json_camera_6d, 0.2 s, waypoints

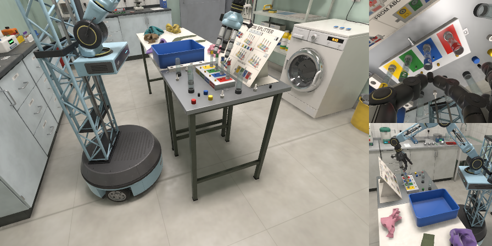R 210 -403 1037, -22 78 58, -26 53 -81, 7, tips 0 -16 175, 30 95 176, 0 14 178, -30 105 172. Base. Camera 1290, -5 -80 -60
{"arm": {"position": [0.210, -0.403, 1.037], "rotation": [0.939, 0.332, -0.088, -0.262, 0.527, -0.808], "gripper": 0.007, "thumb": [0.000, -0.016, 0.175], "index": [0.030, 0.095, 0.176], "middle": [0.000, 0.014, 0.178], "ring": [-0.030, 0.105, 0.172]}, "base": [0.000, 0.000, 0.000]}

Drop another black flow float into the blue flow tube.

{"arm": {"position": [0.212, -0.394, 1.046], "rotation": [0.940, 0.330, -0.089, -0.263, 0.531, -0.806], "gripper": 0.000, "thumb": [0.000, -0.009, 0.173], "index": [0.030, 0.096, 0.176], "middle": [0.000, 0.002, 0.173], "ring": [-0.030, 0.108, 0.169]}, "base": [0.000, 0.000, 0.000]}
